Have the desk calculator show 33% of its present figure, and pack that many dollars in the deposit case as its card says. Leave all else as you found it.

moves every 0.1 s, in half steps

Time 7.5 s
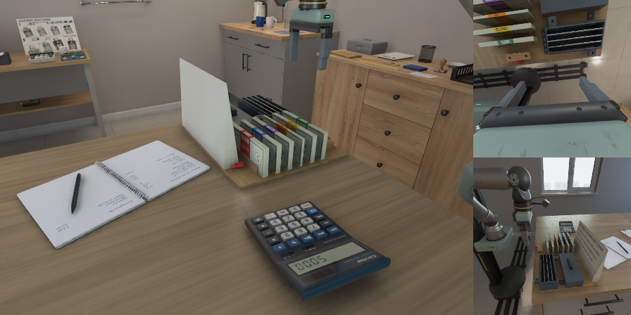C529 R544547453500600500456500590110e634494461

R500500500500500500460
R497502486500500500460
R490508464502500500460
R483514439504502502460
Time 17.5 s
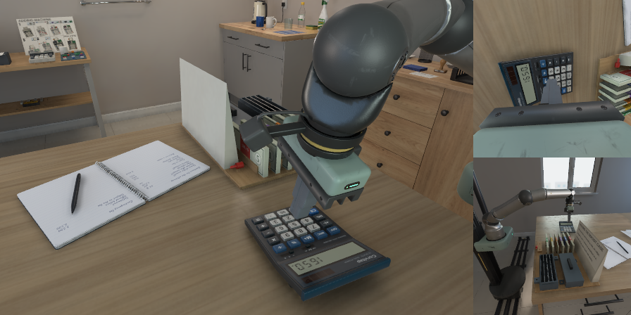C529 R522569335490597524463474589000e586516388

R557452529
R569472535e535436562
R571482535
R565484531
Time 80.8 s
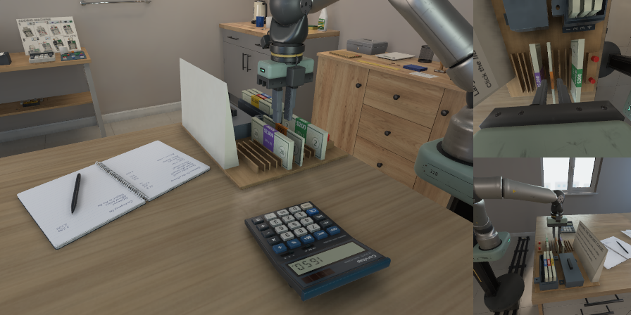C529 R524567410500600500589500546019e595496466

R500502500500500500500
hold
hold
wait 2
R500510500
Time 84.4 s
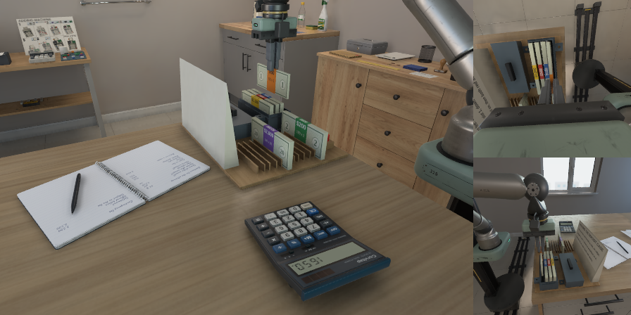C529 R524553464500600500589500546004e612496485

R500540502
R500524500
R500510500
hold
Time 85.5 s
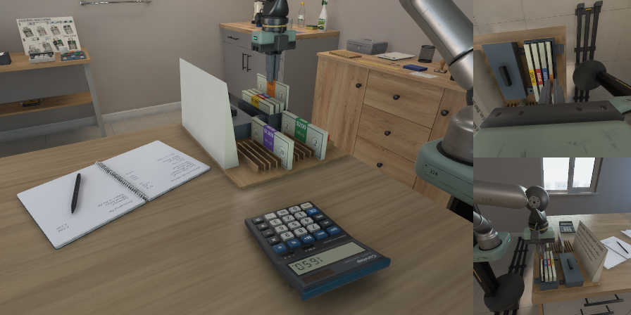C529 R523560464500600500589500546004e611497486

R500518500
R500526500
R500532498
R500530500
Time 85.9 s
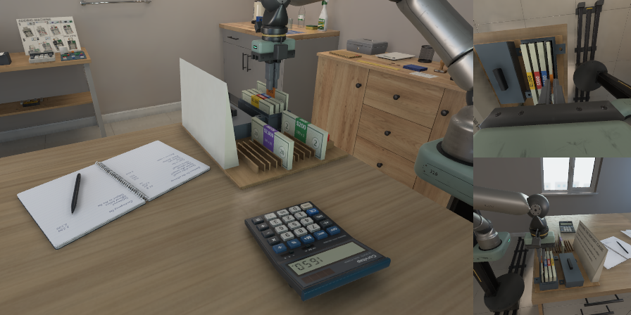C529 R523566464500600500589500546004e610500488

R500524500
R502516500
R500510500500498500515
hold
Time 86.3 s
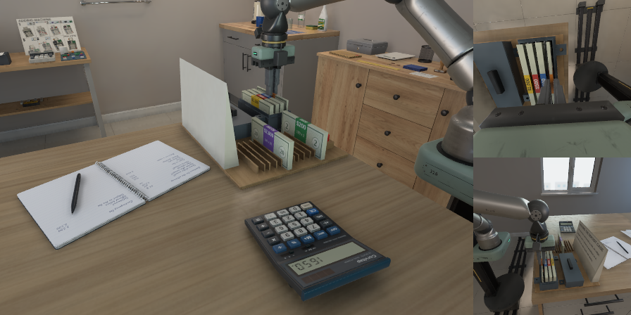C529 R523569464500600500588500547019e610501489

R500500500500500500500
R500500500
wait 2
R500480500500500500515
R496462498
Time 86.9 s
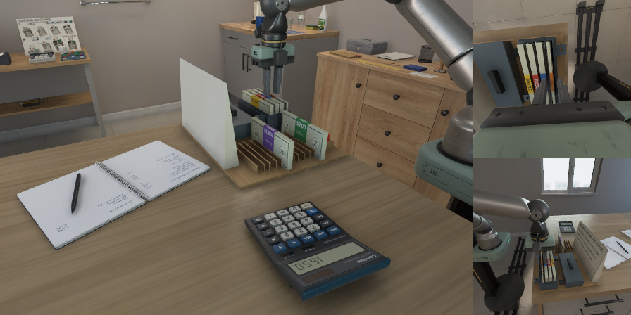C529 R523568464500600500589500546033e610500489

R477470487
R451492476
R428506463
R414510454
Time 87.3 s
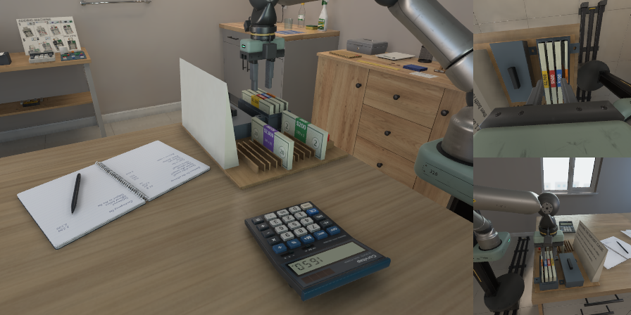C529 R514564459500600500589500546034e601503483

R410516454
R418520458
R439520467
R461520480
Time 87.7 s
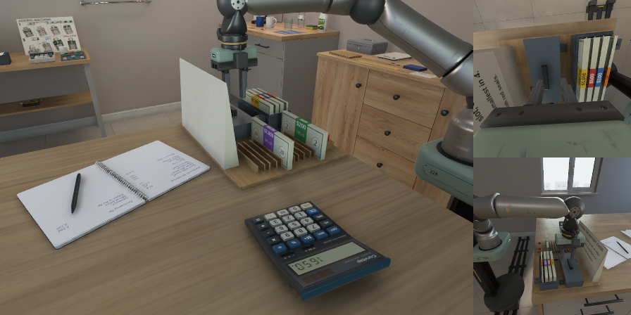C529 R496568450500600500589500546034e584513472

R482512493
R494506498
R500502500500502500500
hold
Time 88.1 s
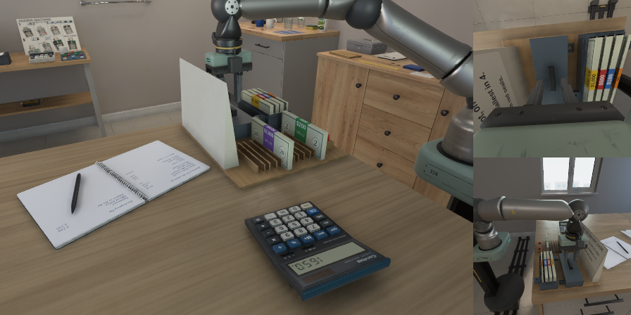C529 R494570449500600500589500546034e582515470

hold
hold
hold
R500510500
R500520500500498502500
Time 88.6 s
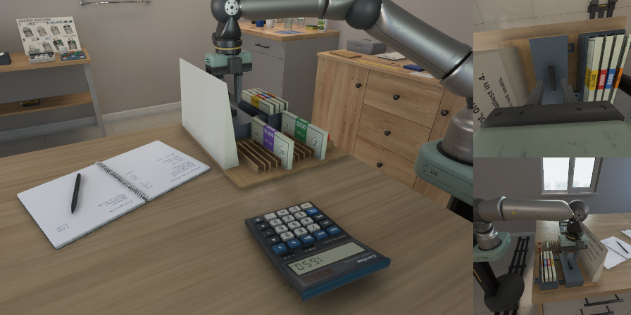C529 R494570449500600500589500546034e582515471

R500526500
R502526500
R500520500
R500512500
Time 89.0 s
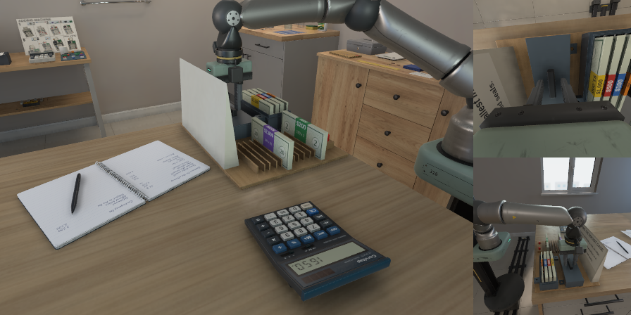C529 R494576449499600500589500546034e582516472

hold
hold
R500500500500500500466
hold
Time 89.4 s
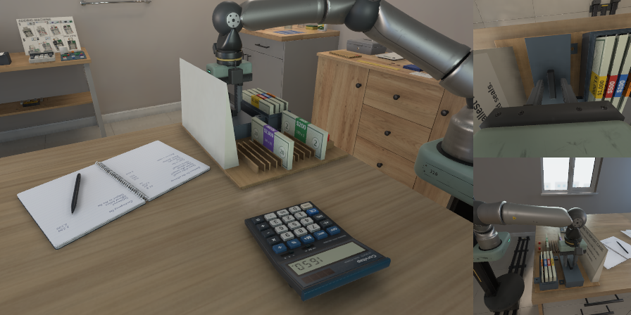C529 R494577449499600500589500546025e582517472

hold
hold
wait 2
R500476500
R500450500
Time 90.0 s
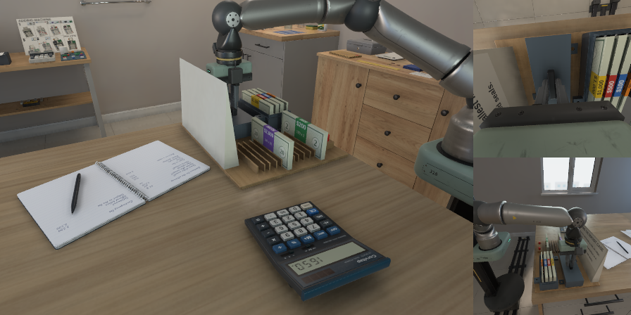C529 R494575449500600500589500546013e582516472

R500424500
R502412500
R508422502
R520446509
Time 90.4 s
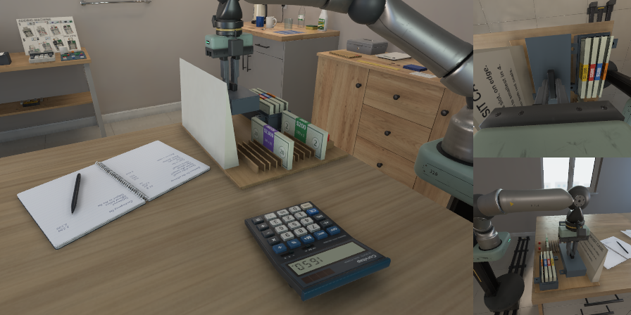C529 R495558449499600500589501546013e583511468

R543474526
R570492539
R584500544
R582506542
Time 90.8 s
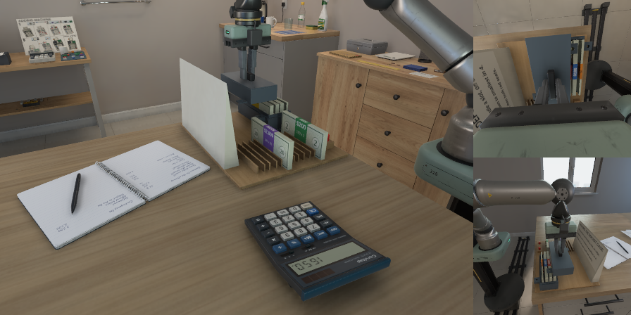C529 R508555456499600500589501546013e596503478

R563510533
R539512522
R518512509500498500500
hold
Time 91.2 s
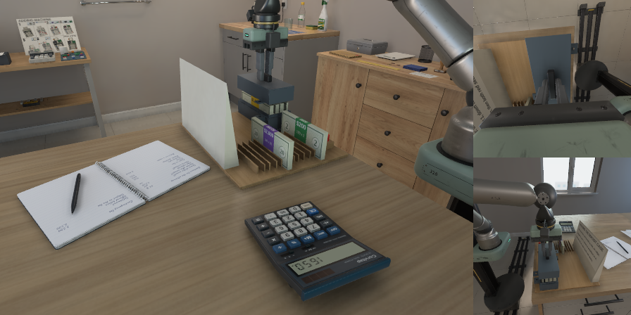C529 R518558461499600500588501547013e606499484

hold
hold
R500500500
hold
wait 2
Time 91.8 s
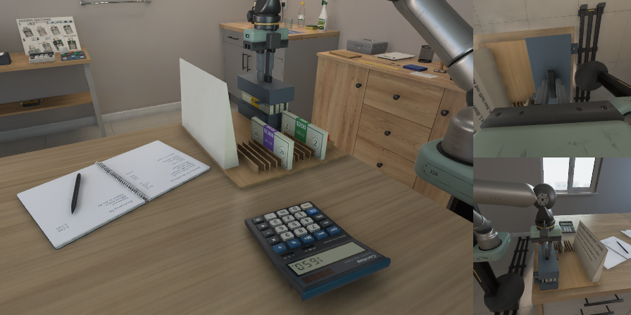C529 R518558461499600500588501547013e606499484

R498508494504502496500
R498518490508502492500
R496522492508500492500
R498522498
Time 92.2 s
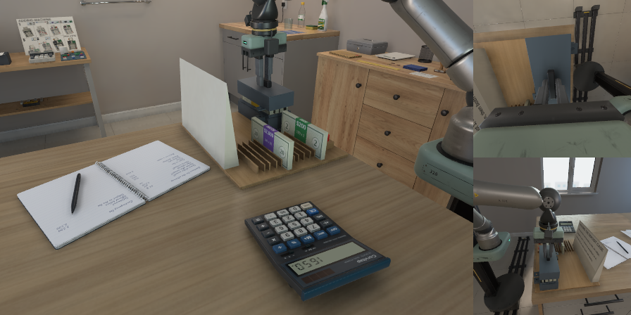C529 R517561460503600505588495546013e603500482

R500518500502500498500
R502510500
R502504502
R502504504
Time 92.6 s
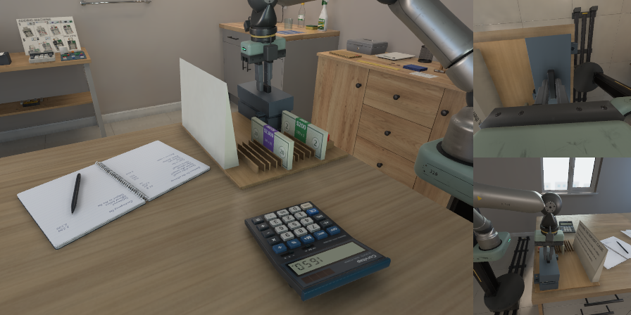C529 R518564460504600506588494546013e602501482

hold
R500502502
R500504502498500502500
R502504502494500506500
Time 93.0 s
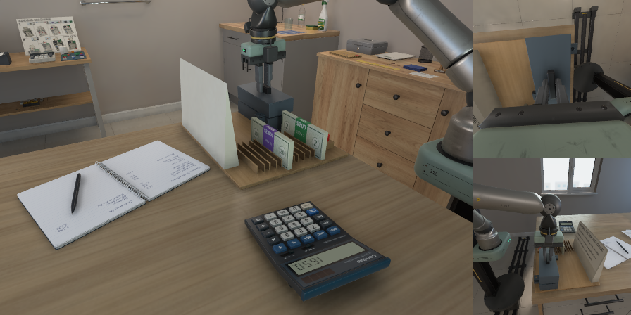C529 R518566460504600505588494546013e602501483

R502502500492500508500
R504502502492500506500
hold
hold
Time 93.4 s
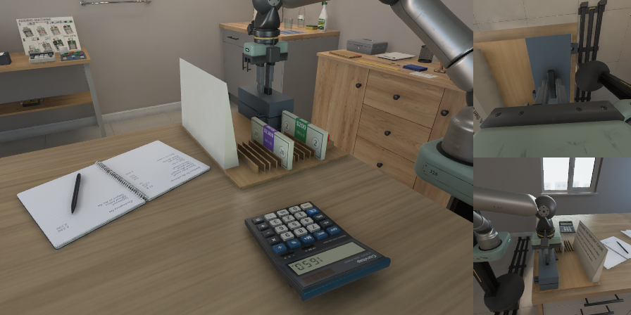C529 R518566461500600500589500547013e605501486

hold
hold
hold
R500500498
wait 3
R502504496
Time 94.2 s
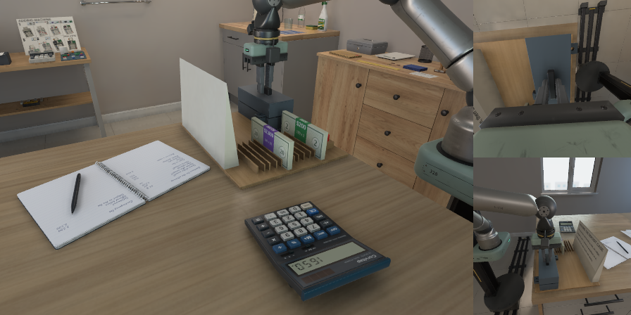C529 R518567461499600500589500547013e605501485

R502510496
R500516498
R500522498
R500524498
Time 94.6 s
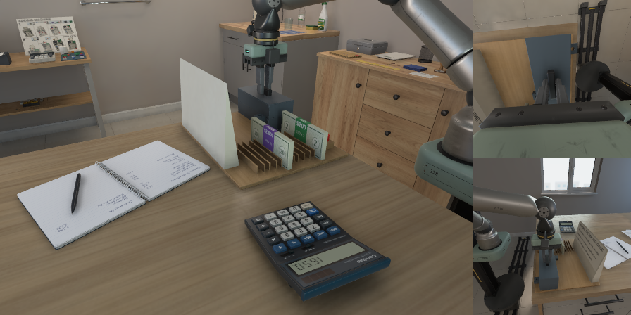C529 R518567461499600500589500546013e605502486

R502520496
R502512496
R502504496
R502498496
R502494496
R502492496
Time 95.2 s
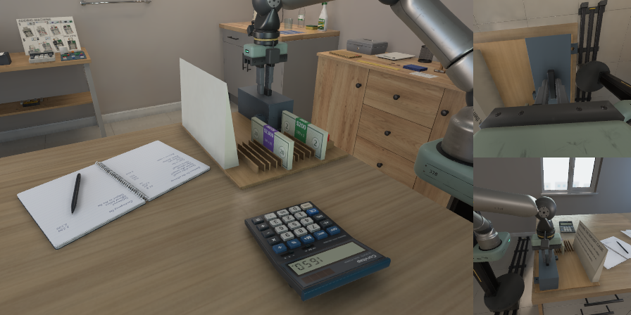C529 R518567461499600500589500546013e605501485

Re500504504
hold
hold
R502494496498500500513
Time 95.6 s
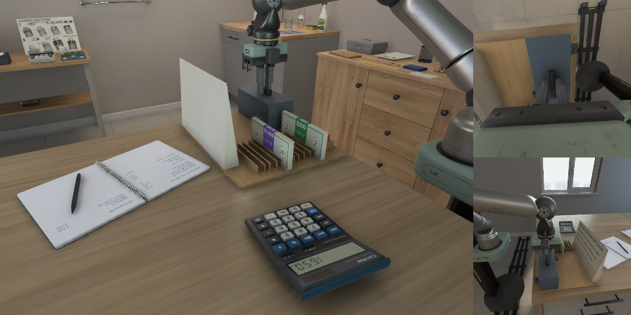C529 R518567461499600500589500546013e605502486

hold
R502496498500500500500
hold
R500498500
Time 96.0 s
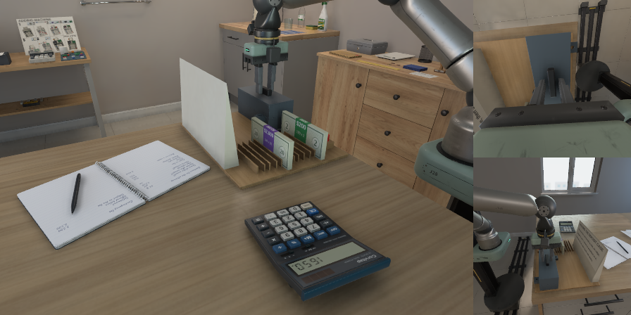C529 R518566460499600500589501546026e605502486

R500482498500496500500
R504468494500490500500
R515472481500480500500
R523486469500470500500
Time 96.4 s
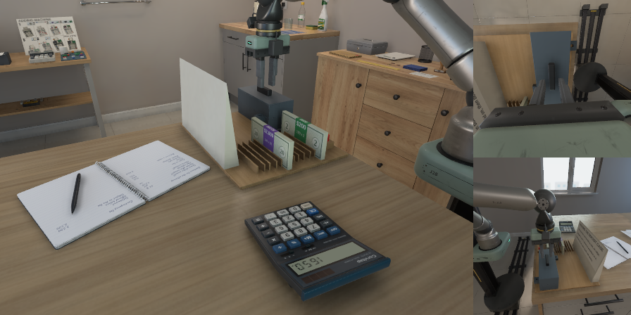C529 R520561458499600500584501554026e607500485

R528498463500464500500
R528504461500462500500
R528508459500464500500
R528508461500464498500
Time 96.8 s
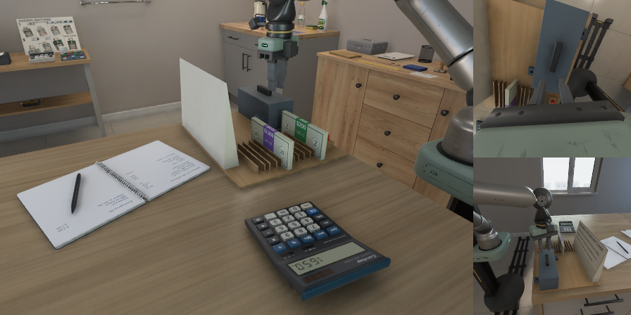C529 R526562450499600500566501575026e609499486

R530510463500464498500
R528512461498464500500
R528512461498464500500e500508510
R528512461500462500500e498510510
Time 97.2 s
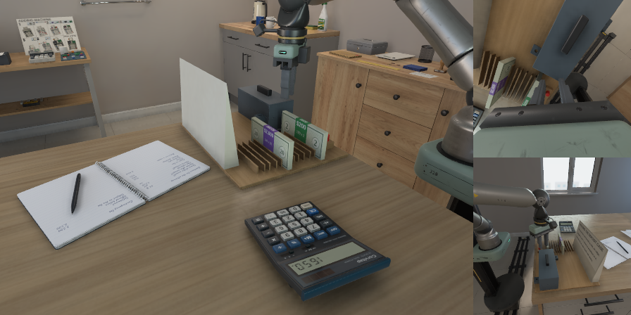C529 R532564441499600499543501590026e610499487

R528512461500462500500
R528512461500464500500
R528514463500464500500
R528514463500464498500
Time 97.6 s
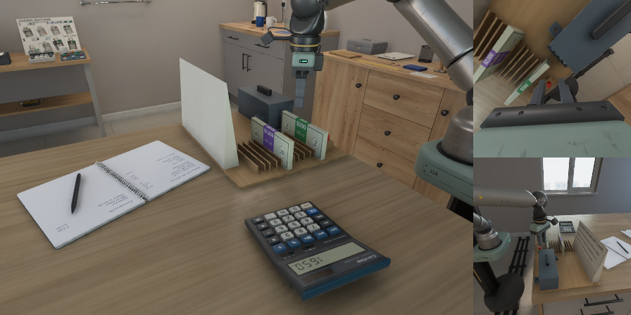C529 R538567433499600500515500599026e610501488

R528514463500464498500
R528516461500464500500e488514505
R528516461500464500500
R526516463500464500500
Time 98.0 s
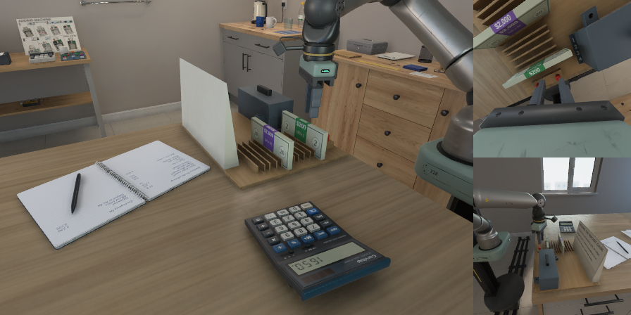C529 R544571424500600500487500599026e607503489

R526518463500462500500
R526520465500464498500
R523520469498468498500
R519518475498472500500e484520503
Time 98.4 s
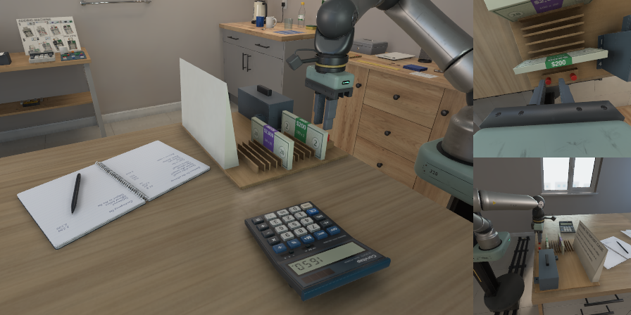C529 R550575416500600500461500592026e604505489

R511512486500484500500
R502508496
hold
hold
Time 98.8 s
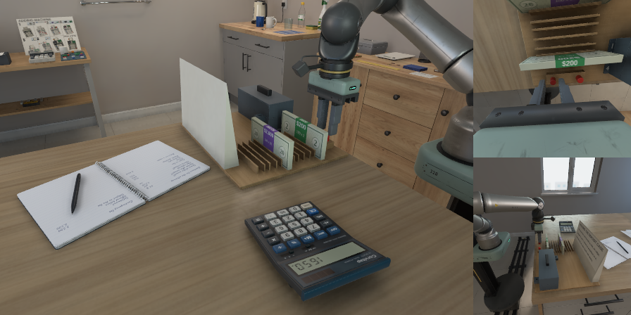C529 R551577415500600500454500589026e602507489

hold
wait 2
R498510500
R498518500500500502500
R500522502
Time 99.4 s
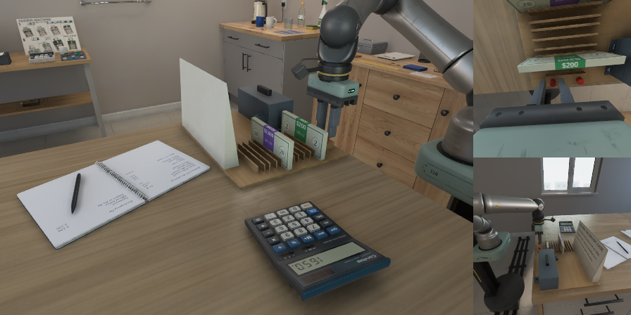C529 R551579415500600500454500589026e602508489

R502520502
R500514500
R500508500
R500504500
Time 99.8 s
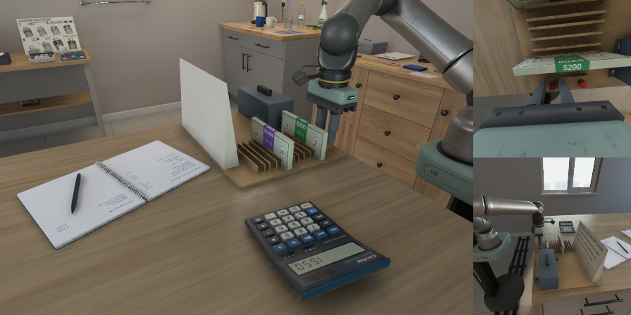C529 R551582415500600500454500589026e601509489

hold
hold
R500500500500500500474
hold
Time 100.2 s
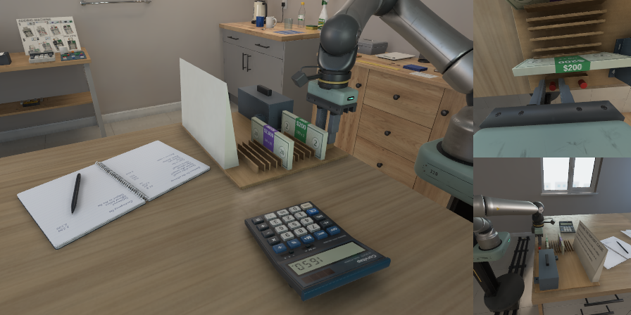C529 R551582415500600500454500589014e601509489

hold
hold
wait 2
R500476500
R500454502e510488498
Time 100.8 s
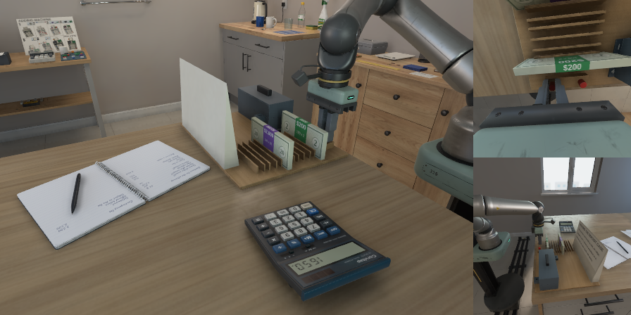C529 R551580415500600500454500589012e602508489

R492446508e510490498
R479450515e506492496
R455452530e500498498
R434456545e492504498
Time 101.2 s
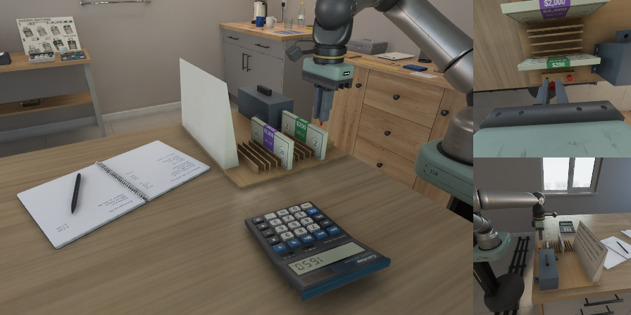C529 R546569419500600500454500589012e603506489

R422464553e484510495
R417470554e478514493
R415476556e472516489
R415480558e471518487
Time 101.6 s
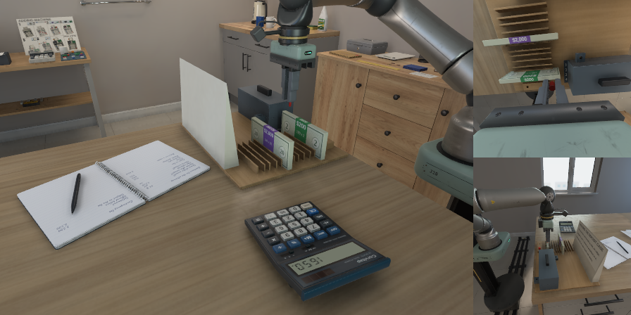C529 R528561431500600499454501589012e599509487

R419492554e469522485
R430504547e469524487
R455526530
R479544513
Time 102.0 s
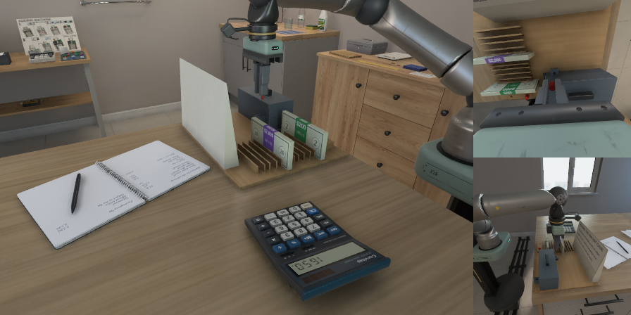C529 R514563441500600499454501589012e592515485

R494548502
R498542500
R500524500
R502510500
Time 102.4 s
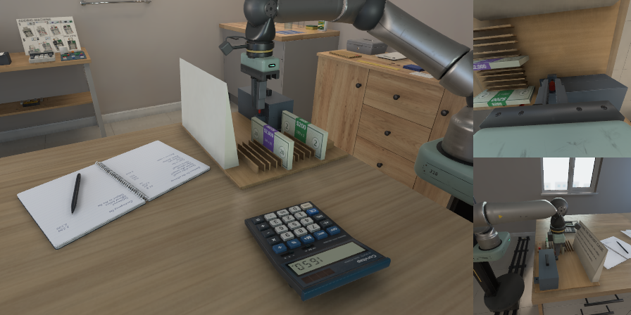C529 R513571441500600500454500589012e591518486

hold
hold
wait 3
R498502500
R498506502
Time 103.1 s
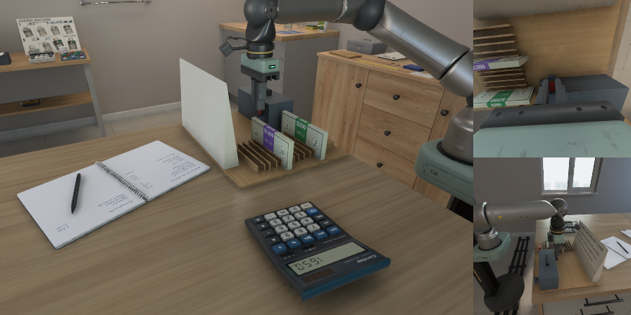C529 R513572441500600500454500589012e591518487

R500510502
R500510502
R500512500
R500514500
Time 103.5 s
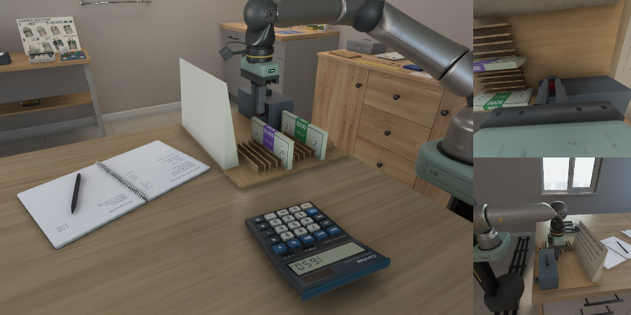C529 R513574441500600500454500589012e591519487

R500510500
hold
hold
hold
R500506500
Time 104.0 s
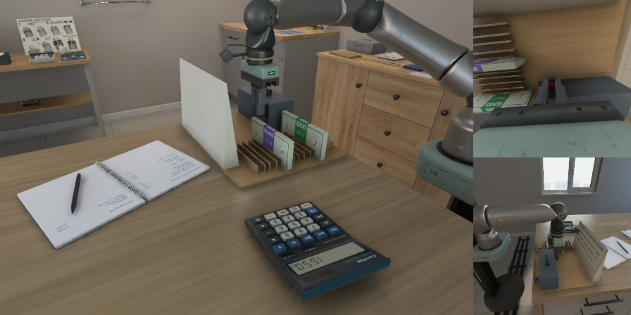C529 R513575441500600500454500589012e591519487

R500512500
R500518500
R498526500
hold
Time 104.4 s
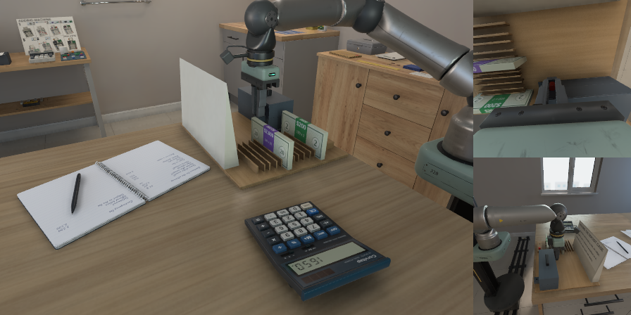C529 R513576441499600500454500589012e591519487

hold
R498516502
R498506502
R498500502
R498496500
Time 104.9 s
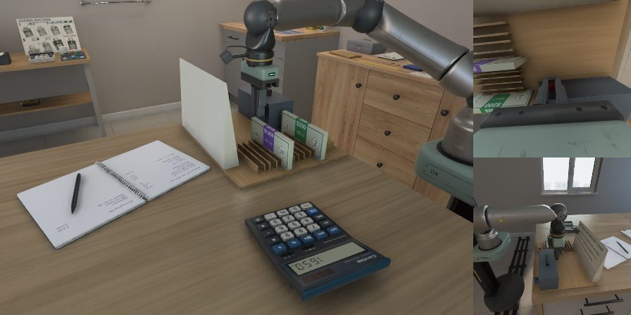C529 R513576441500600500454500589012e591520487

hold
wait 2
R498496502500500502514
hold
hold
